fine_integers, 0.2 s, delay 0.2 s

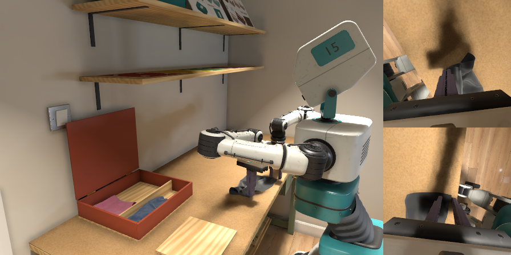R 305 -148 26, -1 0 -100, -99 -11 1, 33. L 323 79 18, 0 0 -100, 99 -13 0, 2. Base. Camera -179 1092 596, 62 -75 -25, -77 -63 -1
30524,-14785,2609,23383,-20892,-26,3311,32255,7887,1849,-23589,-20712,48,194,0,0,0

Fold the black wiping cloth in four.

30335,-15356,1872,23203,-21092,-41,3311,32260,7894,1838,-23586,-20710,48,343,3,6,4
